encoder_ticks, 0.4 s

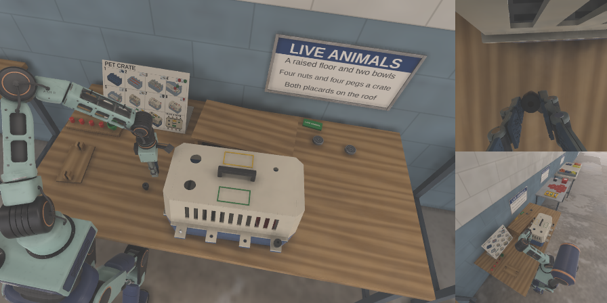R joints -21 48 -67 119 57 54 -4, 387 -215 134, 0 -1 -100, -96 -27 0, 26. Torso joints 315. Base. Camera -222 -567 1192, 58 6 -81, 17 -98 5
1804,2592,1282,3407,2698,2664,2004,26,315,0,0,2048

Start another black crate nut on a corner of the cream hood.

1774,2547,1256,3358,2615,2707,1891,16,315,0,0,2048
